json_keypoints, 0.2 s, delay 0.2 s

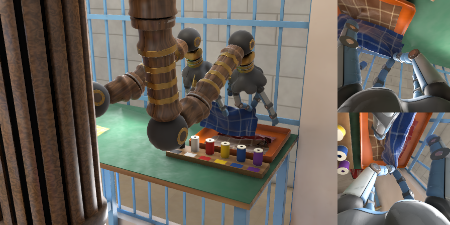R 666 -283 162, 46 0 -89, 79 -46 41, 0, tips 0 -10 176, 115 0 177, 0 9 176, -116 0 177. L 665 -94 163, 47 0 -88, -79 46 -41, 0, tips 0 11 174, 121 0 175, 0 -9 172, -115 0 177. Base. Camera -651 -724 618, 81 49 -33, 51 -86 -2
{"right": {"points": [610.2, -282.9, 268.2, 657.6, -278.6, 157.6, 673.4, -287.7, 165.8], "thumb": [0.0, -9.9, 176.4], "index": [115.2, 0.0, 177.1], "middle": [0.1, 8.7, 175.9], "ring": [-115.5, 0.0, 177.3]}, "left": {"points": [609.2, -94.5, 268.8, 657.3, -89.7, 158.5, 673.0, -98.9, 166.7], "thumb": [0.0, 10.6, 174.3], "index": [121.1, 0.0, 175.4], "middle": [0.1, -8.5, 172.5], "ring": [-115.4, -0.2, 177.0]}, "base": [0.0, 0.0, 0.000]}

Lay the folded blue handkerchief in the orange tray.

{"right": {"points": [582.0, -305.0, 262.2, 632.8, -300.1, 153.1, 648.3, -309.4, 161.7], "thumb": [0.0, 9.2, 163.1], "middle": [0.1, -19.8, 154.4], "ring": [-115.7, 0.0, 177.1]}, "left": {"points": [581.7, -116.0, 262.1, 632.2, -111.1, 152.9, 647.7, -120.3, 161.5], "thumb": [0.0, -4.4, 164.1], "index": [121.0, 0.0, 175.4], "middle": [0.1, 12.2, 157.3], "ring": [-115.8, -0.2, 176.9]}}
